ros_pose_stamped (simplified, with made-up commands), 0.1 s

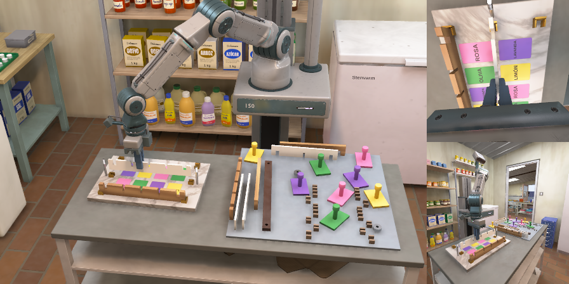R 538 -382 75, 0 1 -100, -100 4 0, 5. Base. Camera 1835 69 1009, -83 -14 -54, -14 99 -3
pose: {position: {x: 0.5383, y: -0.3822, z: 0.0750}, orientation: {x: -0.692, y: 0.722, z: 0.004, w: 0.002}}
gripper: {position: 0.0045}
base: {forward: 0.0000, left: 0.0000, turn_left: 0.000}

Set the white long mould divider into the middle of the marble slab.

pose: {position: {x: 0.5380, y: -0.3820, z: 0.0664}, orientation: {x: -0.692, y: 0.722, z: 0.003, w: 0.003}}
gripper: {position: 0.0000}
